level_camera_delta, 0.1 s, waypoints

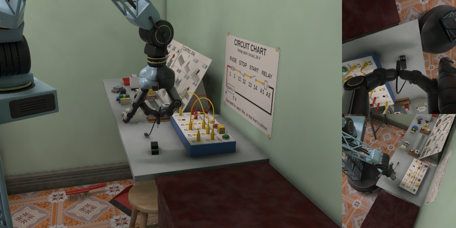R -43 405 1121, 1 100 10, -100 0 9, 3, tips 0 -16 158, 30 103 173, 0 10 161, -30 95 177. Camera 565, 0 34 94, 100 0 0

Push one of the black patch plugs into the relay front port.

R534515528536511494497t500515491i500505496m500477485r500500500
